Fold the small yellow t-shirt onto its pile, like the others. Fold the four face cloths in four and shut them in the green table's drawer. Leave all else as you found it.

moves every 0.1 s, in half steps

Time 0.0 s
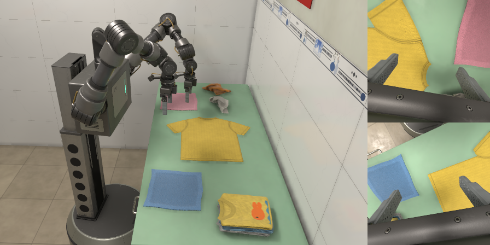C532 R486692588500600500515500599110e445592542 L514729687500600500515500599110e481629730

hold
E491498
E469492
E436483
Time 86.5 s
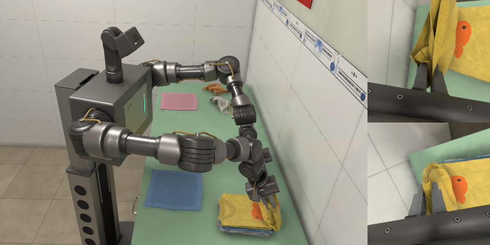C532 R589726462547588496412548508011e513639430 L592725498543584467412548507008e553635573

R468528503498500486500 L468528503500500485500
R468526503498500486500 L468528505498500486500
R466526504498500486500 L466528504498500486500
R466526504500500485500 L466526504498500486500
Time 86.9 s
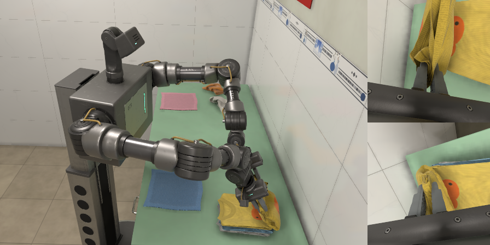C532 R583731463555583495417556507011e511642424 L586731498550580466417555507008e554638573

R468528503500500485500 L465526502499500484500
R467528501500500485500 L468526503499500484500
R466526504498500484500 L466528504499500484500
R463524502498500484500 L466524504498500486500
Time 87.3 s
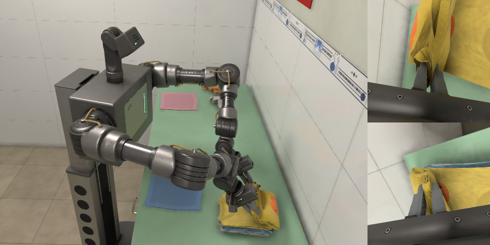C532 R577736464563577495423563507011e509647420 L580736499558574466423564506008e553643569

R464526504498500486500 L463526502498500486500e499538482
R463526502500500485500 L464526504500500485500e501552487
R464526504500500485500e493528490 L464526504500500485500
R465526502499500484500 L464526504500500485500
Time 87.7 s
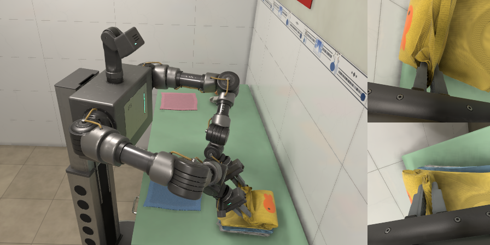C532 R570741464569572494428570506011e508652418 L573740499564569465428570506008e553651567

R466524504498500486500e491540482 L465524502499500484500
R465524502498500486500e484550473 L466526504500500485500
R476514503e487536483 L477516500499500490500
R489508499e493518490
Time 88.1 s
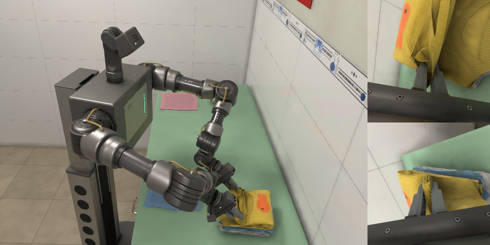C532 R564746465576565494436576506011e505660414 L567745500570562465436576506008e551658561

hold
R500502500500500500500 L501500502
hold
hold
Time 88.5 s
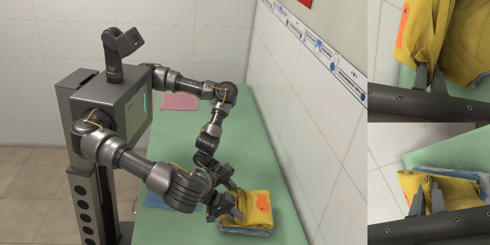C532 R563746465576564494436577506011e505660414 L566745500571561465436577506008e551659561

hold
hold
R494502502500498500500 L492502502500498500500
R490504501500496500500 L484504502500496500500
